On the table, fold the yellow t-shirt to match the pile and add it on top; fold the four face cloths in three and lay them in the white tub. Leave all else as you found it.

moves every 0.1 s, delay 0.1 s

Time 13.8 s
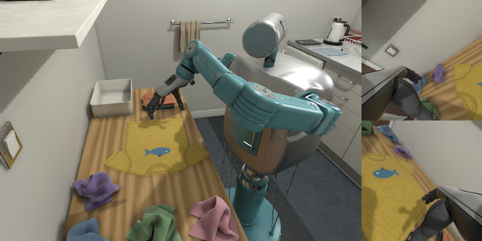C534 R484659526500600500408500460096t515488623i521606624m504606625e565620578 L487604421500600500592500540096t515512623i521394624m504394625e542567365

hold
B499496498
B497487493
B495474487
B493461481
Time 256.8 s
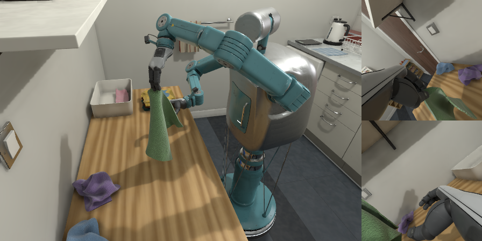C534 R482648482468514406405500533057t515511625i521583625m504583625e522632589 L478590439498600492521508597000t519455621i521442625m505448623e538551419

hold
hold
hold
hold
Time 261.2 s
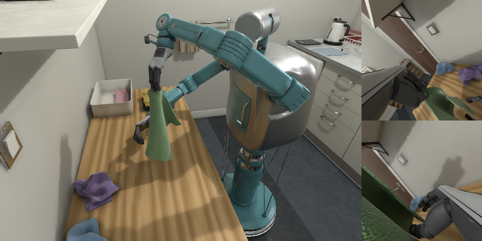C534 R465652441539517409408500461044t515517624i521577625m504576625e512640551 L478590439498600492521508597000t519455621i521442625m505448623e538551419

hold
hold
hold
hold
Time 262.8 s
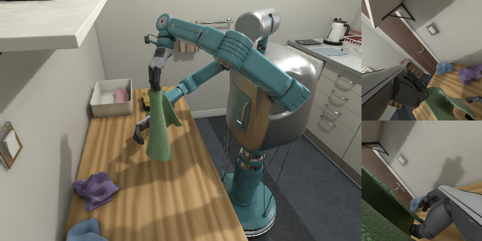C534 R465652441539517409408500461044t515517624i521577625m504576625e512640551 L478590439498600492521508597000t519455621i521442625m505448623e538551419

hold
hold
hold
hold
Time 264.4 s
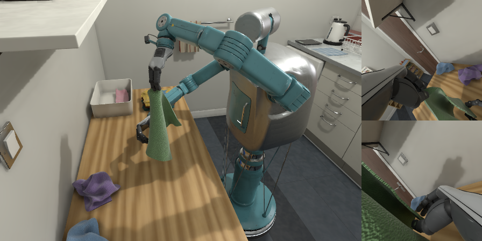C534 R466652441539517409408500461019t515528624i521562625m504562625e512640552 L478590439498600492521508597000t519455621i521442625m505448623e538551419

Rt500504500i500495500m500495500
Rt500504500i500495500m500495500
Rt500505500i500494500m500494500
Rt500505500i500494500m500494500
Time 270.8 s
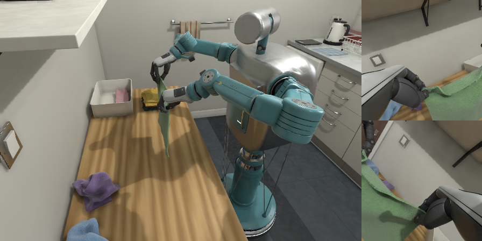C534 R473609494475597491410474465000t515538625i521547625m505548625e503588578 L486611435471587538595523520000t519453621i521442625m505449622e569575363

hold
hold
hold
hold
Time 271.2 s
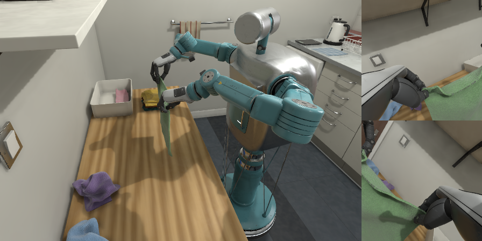C534 R473609494475597491410474465000t515538625i521547625m505548625e503588578 L486611435471588538595523520000t519453621i521442625m505449622e569575363

hold
hold
hold
hold
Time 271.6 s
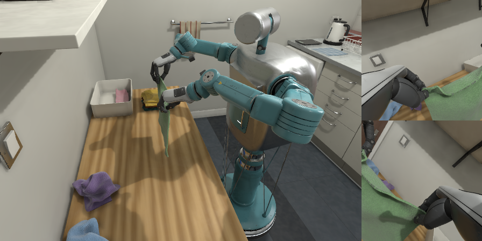C534 R473609494475597491410474465000t515538625i521547625m505548625e503588578 L486611435471588538595523520000t519453621i521442625m505449622e569575363

hold
hold
hold
hold
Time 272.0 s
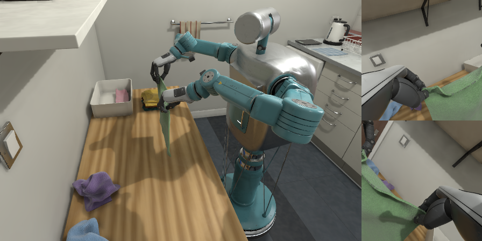C534 R473609494475597491410474465000t515538625i521547625m505548625e503588578 L486611435471588538595523520000t519453621i521442625m505449622e569575363

hold
hold
hold
hold
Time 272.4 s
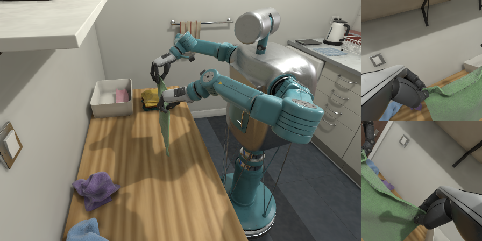C534 R473609494475597491410474465000t515538625i521547625m505548625e503588578 L486611435471588538595523520000t519453621i521442625m505449622e569575363

hold
hold
hold
R503504501500500499500 L503504500500501499500
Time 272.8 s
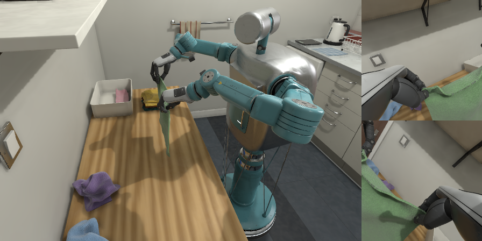C534 R473609494475597491410474465000t515538625i521547625m505548625e503588578 L486611435471588538595523520000t519453621i521442625m505449622e569575363

R506507502501500498500 L506509501501502498500
R508511502501500497500 L508514502502502498500
R508513502501500496500 L509517501503502497500e505505497
R506515502502500496500 L507518501503502496500
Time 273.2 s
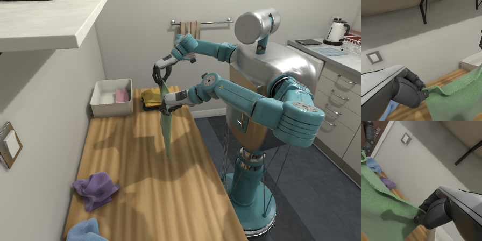C534 R476612494479597492409477465000t515538625i521548625m505548625e503589578 L489615436474588541596520518000t519453621i521442625m505449622e570577362

R505515502502500496500 L505517501503502496500
R503515501502500495500 L504517500503502496500
R501514501502500495500 L502517500503502496500
R501514500501500496500 L501516500502503497500
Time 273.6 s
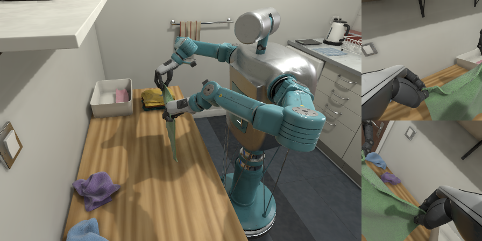C534 R478619495485599494408484464000t515538625i521547625m505548625e503591578 L491623436480587545598514516000t519453621i521442625m505449622e571580361

R500515500501500496500 L500516500502503497500
R497515499502500495500e499502498 L497515499502502496500
R494515498502500495500 L494515498501502496500
R490514497502500496500 L490515497501503496500
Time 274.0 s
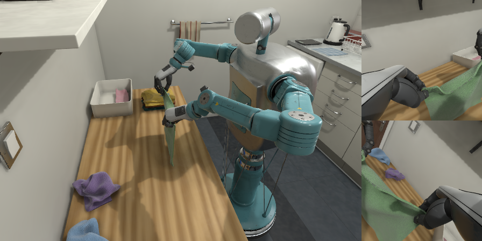C534 R477625495492600497407491464000t515538625i521548625m505548625e503593578 L491630436487586548599508513000t519453621i521442625m505449622e571583361

R488513497502500496500 L487514497501503496500
R487512497501500497500 L486512497500502497500
R486511497501500498500 L486510497500501498500e490497505
R485509497 L486509497
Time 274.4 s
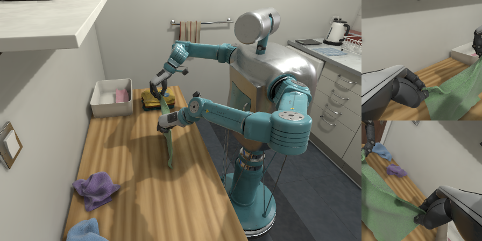C534 R472631494497600499407497464000t515538625i521548625m505548625e502596576 L486635435493587549600503509000t519453621i521442625m505449622e567584363

R484508496500500499500 L485508496500500499500
R484509496500500498500 L484509496
R484509497 L484509496500500499500
R485509497 L485510496
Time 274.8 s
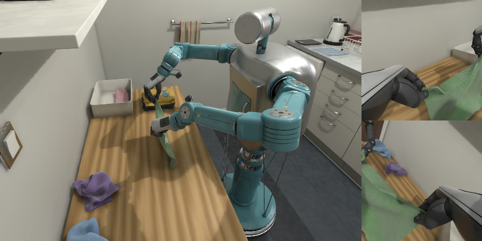C534 R466635492500600500407500464000t515538625i521548625m505548625e501597573 L479639433495587550600501509000t519453621i521442625m505449622e562584365

R486510496500500500500 L485510496
R485511496 L485511496500500500500
R484511497 L484511496
R484512496 L484512497
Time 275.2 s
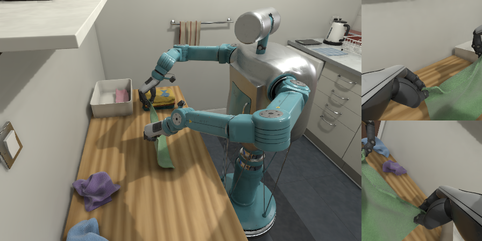C534 R459639491500600500407500464000t515538625i521548625m505548625e501600571 L473644432495587549600500509000t519453621i521442625m505449622e557586368

R485513496 L485512496
R487513497 L487513496500500500500
R490513498 L489513497
R493514499 L493514499e493504505
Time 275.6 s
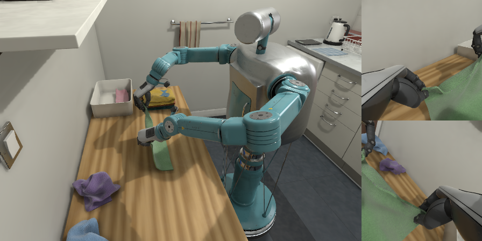C534 R453644489500600500407500464000t515538625i521548625m505548625e500602568 L467649430496587550600500509000t519453621i521442625m505449622e553589370

R497515500500500502500e500504500 L497515499500499501500
R502515500499500504500 L501516500500498503500
R506515501498500505500 L506516501499498505500
R510514502498500505500 L511514502499497505500
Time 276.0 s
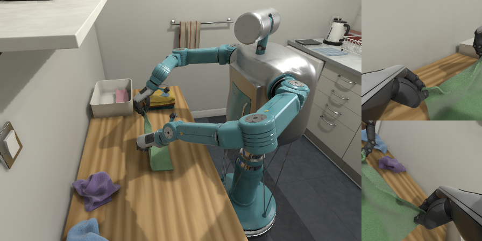C534 R452651489496600499407496464000t515538625i521548625m505548625e500605568 L466656430492587549599503510000t519453621i521442625m505449622e551591372

R513511503498500505500 L513511503500497505500
R515508504498500505500 L515508503500497505500
R517508504498500505500 L518507504500498505500
R518508505498500504500 L518508504500498505500
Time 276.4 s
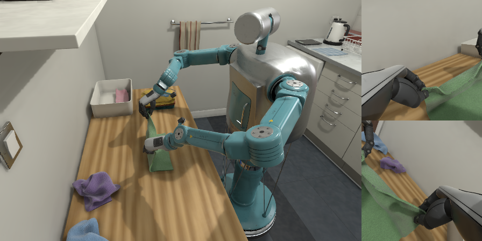C534 R458655490489599496407488464000t515538625i521548625m505548625e502609573 L471660431484586548598510515000t519453621i521442625m505449622e556599368

R518508504498500504500 L517509504499498505500
R516510504498500504500 L516509504499498504500
R515511504499500503500 L515510504500498503500
R514511504499500502500 L514511503500499502500
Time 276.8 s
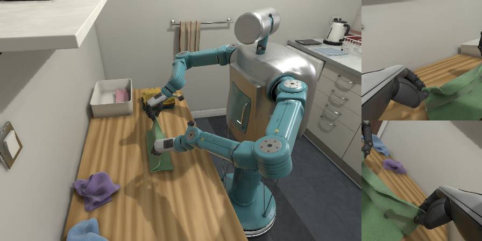C534 R465659492483598493408481465000t515538625i521547625m505548625e505613577 L478664433477585547597517518000t519453621i521442625m505449622e563608365

R514511503499500503500e504506505 L514512503500499502500
R513512503499500503500 L514512503500499503500
R513513503499500502500 L513512503500499503500
R513513504499500502500 L513513503500498502500e507510500
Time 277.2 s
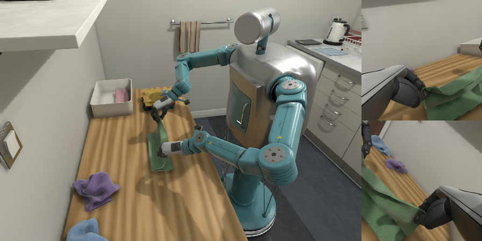C534 R471664493479597491409477465000t515538625i521547625m505548625e507617579 L484669434473584547596520519000t519453621i521442625m505449622e567614364

R513513504500500502500 L513513503500498502500
R512513503500500500500 L512513503500500500500
R511513502501500497500 L511513503500502497500
R508510501501500497500 L508511502500502497500
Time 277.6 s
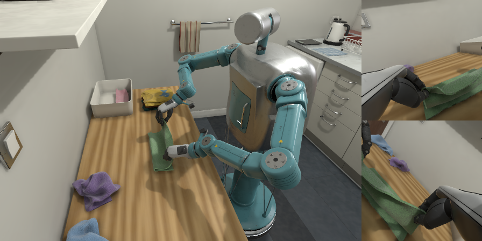C534 R476670495478597491409476465000t515538625i521547625m505548625e510621581 L489674435472584546596521520000t519453621i521442625m505449622e571618364

R506507501501500498500 L506508501500502498500
R503504501
R501501500
hold
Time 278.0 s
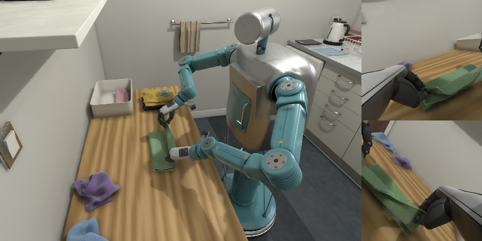C534 R478673495480598492409479465000t515538625i521547625m505548625e510622581 L492677436475585547597518518000t519453621i521442625m505449622e571618364

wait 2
R500500500
Le505508501
L500500501e510516503
Le513520504
Le513520505
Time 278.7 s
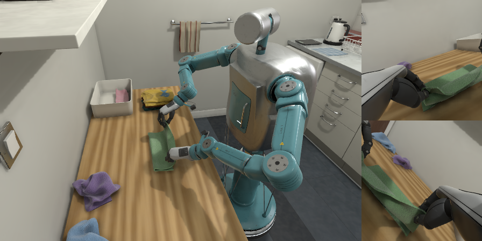C534 R478672495480598492409479465000t515538625i521547625m505548625e510622581 L492677436475585547597518518000t519453621i521442625m505449622e573621365

Le513520505
Le513521507
Le513522508
Le513522510
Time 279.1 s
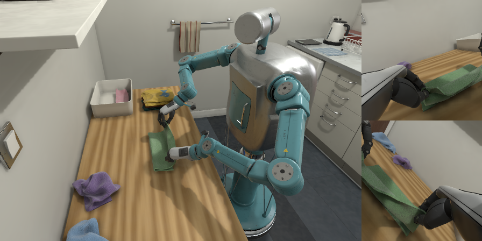C534 R478673495480598492409479465000t515538625i521547625m505548625e510622581 L492677436475585547597518518000t519453621i521442625m505449622e579630367

Le513522511
Le512522513
R498501500501500498500 L499501499501500498500e506514509
R496501499502500495500 L497501499502501496500
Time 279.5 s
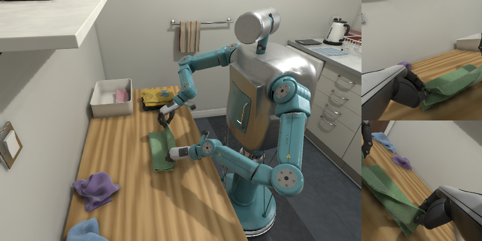C534 R478672495480598492409479465000t515538625i521547625m505548625e510622581 L492677436475585547597518518000t519453621i521442625m505449622e584639371

R492502497503500493500 L494501499503503494500
R490503497504500491500 L492501499505505493500
R489503497504500490500 L491501498505506491500
R489503497504500489500 L492501497504506491500
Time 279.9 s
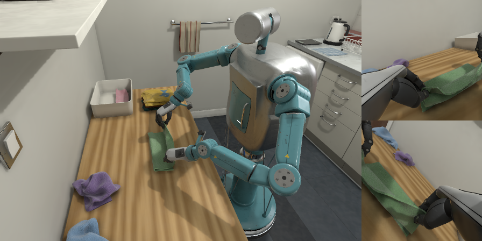C534 R476674495490599497407490464000t515538625i521548625m505548625e508620578 L490678436484584552598509515000t519453621i521442625m505449622e581638371

R489503498504500489500 L492502497504506491500
R489504497504500490500e492491487 L492503498505506491500
R489504497504500490500 L492503498505507491500
R489505497504500489500 L492503498504507491500
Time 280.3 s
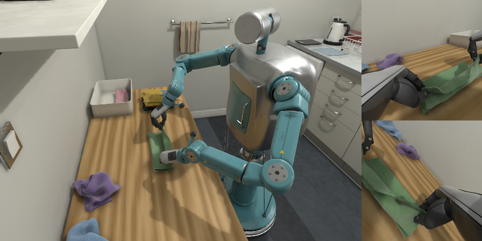C534 R471675494506600503407506464000t515538624i521548625m505548625e505617573 L487678435501582558600495506000t519453621i521442625m505449622e573633371

R489506498504500489500 L492503498504507491500
R489506497504500490500 L491504498504507491500
R490506497504500490500 L491504497504507492500
R490507497504500490500 L491504498505507492500
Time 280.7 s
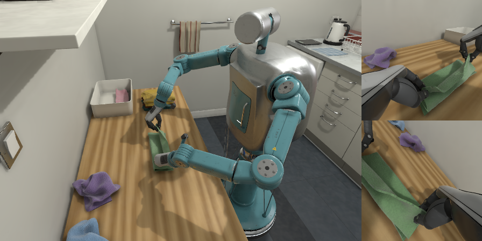C534 R467678493522597508409523465000t515538624i521548625m505548625e502615567 L484680435518577562598482494000t519452621i521442625m505449622e566632374

R490508498504500490500 L492505498505507491500
R491508498504500490500 L492505499504507492500
R493507498505500489500 L493505499503507492500
R494507498505500489500 L494505499503507492500
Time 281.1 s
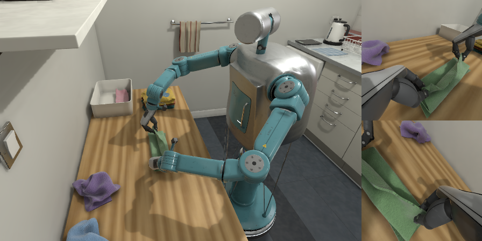C534 R464681492537592514414539467000t515538624i521548625m505548625e501616558 L481682434534569564594470483000t519452621i521443625m505449622e557632380

R496506499504500491500 L496504499502507493500m500507497
R497505499502500494500 L497503500501505495500
R499502500501500497500 L499502500501503497500i498526488
R500501500
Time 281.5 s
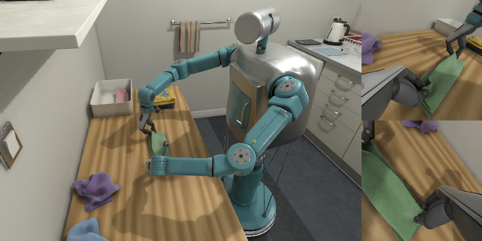C534 R462683491549585519421553469000t515538624i521548625m505548625e500616548 L480683433546563563588462473000t519452620i521443625m505450622e549631388

hold
Lt502472483i498526487m500507496
hold
hold
hold
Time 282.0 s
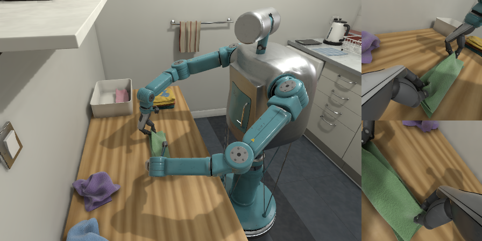C534 R462683491550585519421553469000t515538624i521548625m505548625e500616548 L480683433548562563588461472000t519452621i521443625m504452622e548631389

Li498527487
Rt506539478i497476486m501487492 Lt501473484i498525487m501505497
Rt503522489i499491495m500500497 L500499500t499489494i499513494m500495501
R500499500500500501500t501494499i500514501m500514500 L500499500499499501500t497515502i500492499m500480503
Rt500478500i500525501m500525501 L500499499t496531503i500481500m500474503
R499499500499500502500t500475501i499524500m500522500 L500499498500499501500t496534504i500481500m500477503
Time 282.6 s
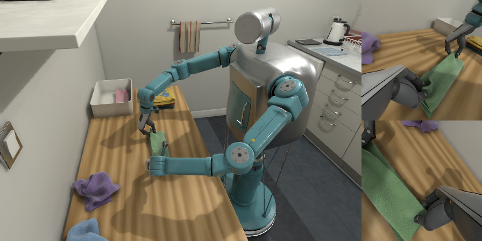C534 R462683491549585519421552470003t515537623i522555625m504556625e500616548 L480683433547563562588462473003t518458621i521438625m504440624e548631388

R499499500499500502500i499519499m500517500 L499499499500499501500t498522502i500487501m500487501
R499499501499500502500t500493500i499508499m500507500 L500499499499498501500t500507500i500496500m500495500
Rt500499500i500503500 L500499499499498501500
R500499500500500502500t500501500 L500499499499499502500t500499500
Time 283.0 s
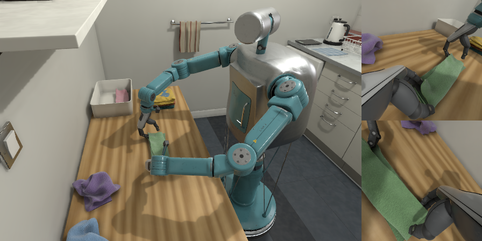C534 R462683492546587518419550469047t515515624i521577625m504577625e500616550 L479683433544564563589463475047t515484624i521422625m504423625e550631387

R500499500500500502500 L500499499
R499499500499500502500 L500498499500499501500
L500499499500499501500
R500500500
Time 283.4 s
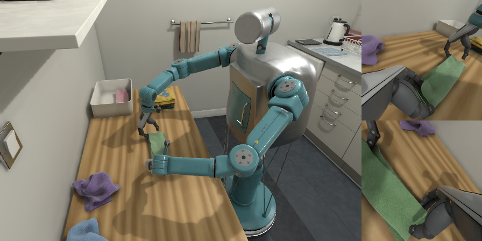C534 R462682491544588517418547468046t515516624i521577625m504577625e500616551 L479682432542565563590464476046t515484624i521423625m504423625e551631385

hold
hold
R495499502499501503500 L498498495498498502500
R490498504498501505500 L496496488495497504500
R486496506497500507500 L495494484493495505500
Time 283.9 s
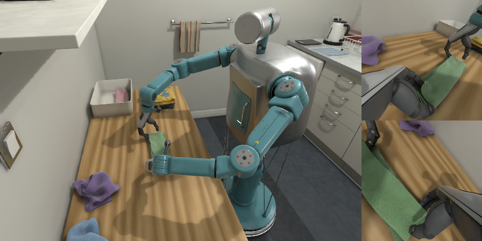C534 R461682492543589516417546469046t515516624i521577625m504577625e500616552 L479682432541567563591466478046t515484624i521423625m504423625e552631384

R485495505497499509500 L494493485491494506500
R488494503497500508500 L493491489489495506500
R493494500497500507500 L492489495488496506500
R495492500497500506500e499494509 L493488500487497505500
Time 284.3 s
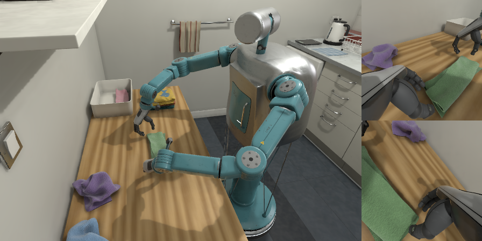C534 R455680493532594513412535467046t515516624i521577625m504577625e500615556 L476679425530577556595471489046t515484624i521423625m504423625e555628379

R497490500498500505500 L493486502486498504500
R497489499498500505500 L494486505486498503500e492484498
R498489500498500505500 L495486506486498503500
R499489500498500505500 L496488506486498503500
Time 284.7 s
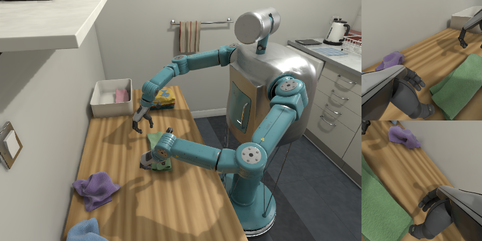C534 R453676493524597509410526466046t515516624i521577625m504577625e500613560 L473674425523589540597476498046t515484624i521423625m504423625e553623378

R500490499499500504500 L496490508486498503500
R503491497499500503500 L496493513486499502500
R505491495499500502500 L495494517487500501500
R507491493499500501500 L494495522487500500500
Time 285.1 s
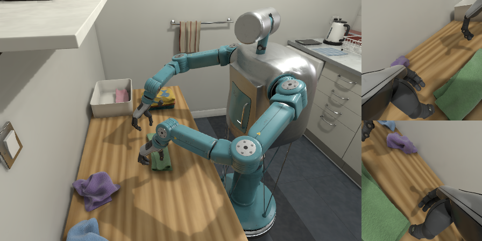C534 R453672492518598507408520465046t515516624i521577625m504577625e500612562 L471670428518596521598481505046t515484624i521423625m504423625e548619380

R508492490499500501500 L494496524488500500500
R508494491500500501500 L495497521490500501500
R506496494500500501500 L497498515493500501500
R504498496 L498499508
